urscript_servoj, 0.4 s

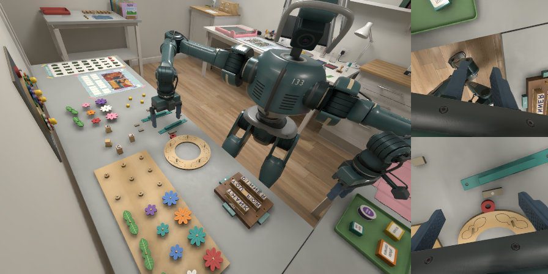R joints 117 77 -120 119 -86 84 -35, 373 -349 79, 0 1 -100, -97 26 1, 110. L joints 110 82 -100 128 97 -96 96, 332 331 128, 1 1 -100, 76 -65 0, 34. Torso joints 311. Base. Camera 864 122 598, -66 -35 -66, -57 82 13
servoj([2.0420, 1.3398, -2.0944, 2.0712, -1.5021, 1.4655, -0.6118]) # right
rq_move(0) # right
servoj([1.9125, 1.4268, -1.7476, 2.2398, 1.6983, -1.6679, 1.6803]) # left
rq_move(176) # left
set_torso([0.311])
set_base([0.000, 0.000, 0.0000])

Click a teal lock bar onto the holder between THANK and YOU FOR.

servoj([2.0572, 1.7054, -2.0253, 2.0464, -1.6141, 1.6305, -0.9562]) # right
servoj([1.9126, 1.4259, -1.7477, 2.2395, 1.6977, -1.6683, 1.6809]) # left
set_base([0.000, 0.000, 0.0001])
